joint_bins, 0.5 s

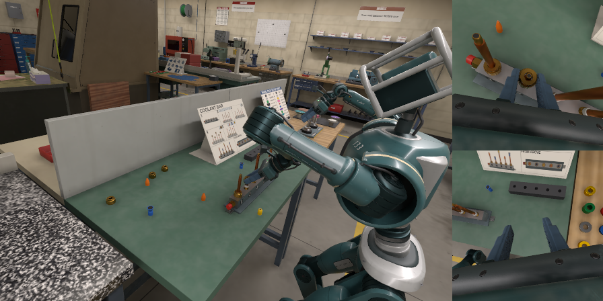R joints 83 100 -57 119 -78 74 2, 400 -405 265, 58 21 -79, 35 -94 1, 50. L joints 111 12 -121 122 -124 84 131, 448 63 93, 69 18 -70, 25 -97 0, 29. Torso joints 372. Base. Camera 116 833 586, 46 -78 -42, -83 -54 10

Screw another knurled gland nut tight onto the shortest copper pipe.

128 128 128 128 128 128 128 116 123 126 125 126 122 128 131 0 128 128 128 128
